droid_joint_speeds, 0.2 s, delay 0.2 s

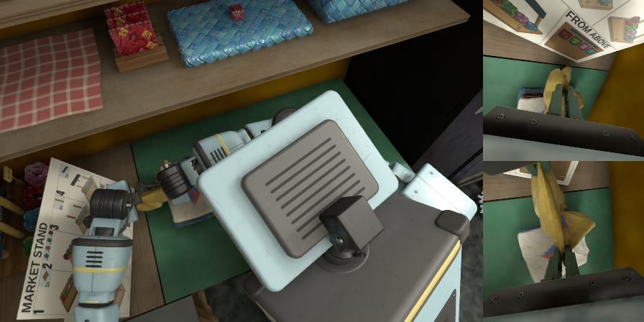R joints 131 -9 -96 69 76 -86 10, 583 103 168, 46 -9 -89, 82 -35 46, 8. L joints 108 43 -64 94 -108 84 113, 633 225 165, 41 -18 -90, 82 -35 44, 7. Torso joints 372. Base. Camera 127 216 980, 40 -33 -86, -70 -72 -4

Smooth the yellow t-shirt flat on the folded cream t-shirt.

[0.23, 0.03, -0.19, 0.14, -0.10, 0.04, 0.11, 0.94, -0.01, 0.02, 0.09, 0.11, -0.17, -0.25, 0.09, 0.94, -0.007, 0.000, 0.000, 0.00]
